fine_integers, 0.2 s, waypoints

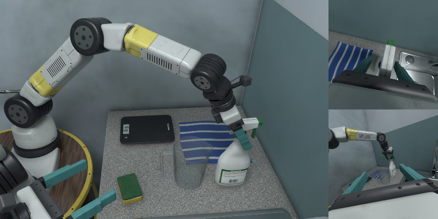R 372 -285 289, 80 60 -7, 60 -80 5, 110. L 785 -77 206, 50 1 -87, 0 -100 0, 76. Camera 482 -705 794, 8 80 -60, 100 -9 1
37173,-28452,28932,-19239,-6965,-18242,11000,78524,-7682,20567,-30312,-34,-8068,7600

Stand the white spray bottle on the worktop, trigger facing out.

37171,-28445,28937,-19234,-6983,-18252,11000,78627,-7703,20374,-30300,-33,-8098,3600
